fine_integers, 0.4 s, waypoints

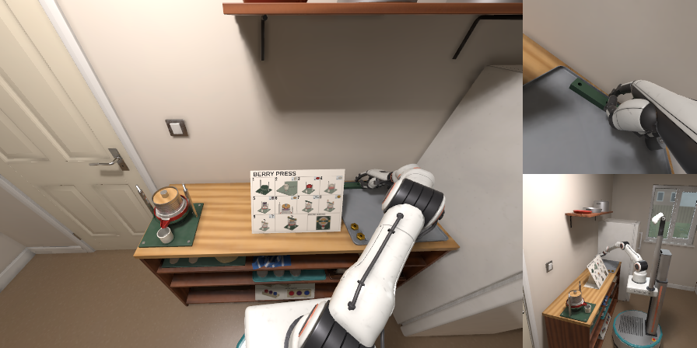R 685 -513 25, 6 -1 -100, 100 -6 6, 0, tips 46 111 134, 41 156 172, 8 57 90, -14 53 83, -31 53 78. Base. Camera 26 146 775, 75 -7 -65, -9 -100 0
68549,-51275,2548,22510,21203,613,0,4610,11052,13418,4121,15645,17201,769,5740,9040,-1390,5339,8342,-3134,5350,7779,0,0,0

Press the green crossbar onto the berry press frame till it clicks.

67075,-51294,1850,22479,21159,625,0,4598,11030,13447,4125,15623,17208,773,5741,9028,-1397,5353,8382,-3112,5354,7761,6,-1,6
